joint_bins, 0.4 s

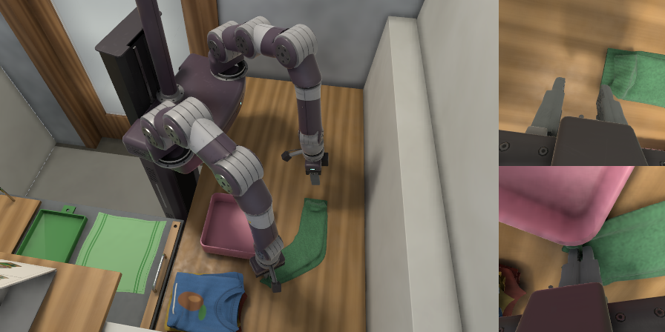R joints 20 48 41 76 0 14 -159, 419 -322 816, 1 0 -100, 66 75 0, 4. L joints -25 56 1 109 119 -8 -81, 456 34 895, 21 4 -98, 24 -97 1, 40. Torso joints 798. Base. Camera 525 -672 1957, -23 51 -83, 91 40 -1

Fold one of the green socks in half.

128 123 128 131 129 129 126 3 128 127 129 128 127 128 129 110 128 128 128 128
